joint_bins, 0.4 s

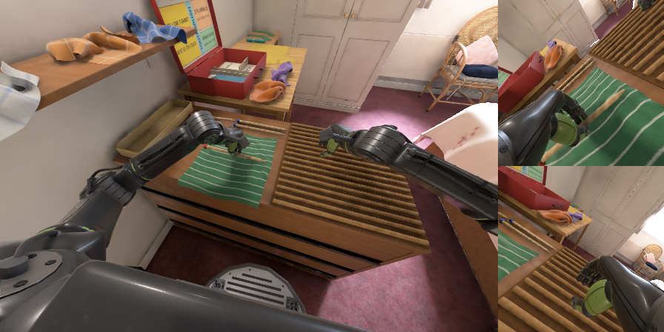R joints 70 49 -72 115 36 -67 71, 550 -147 779, 25 17 -95, 97 0 25, 30, tips 15 24 124, 21 69 125, 4 69 125, -13 70 122, -27 72 109. L joints 47 39 -45 114 38 -83 38, 513 152 733, 7 -1 -100, -97 24 -7, 8, tips 15 -34 124, 21 -58 125, 4 -56 124, -13 -52 121, -28 -54 109. Torso joints 210. Base. Head 12 50. Camera 97 16 1174, 63 13 -77, 21 -98 0

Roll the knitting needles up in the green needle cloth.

128 128 128 128 128 128 128 80 128 128 128 128 128 128 128 128 128 128 128 128 128 128 128 123 125 123 133 121 127 133 0 128 128 128 128 128 128 128 128 128 128 128 128 128 128 128 128 128 128 128 128 128
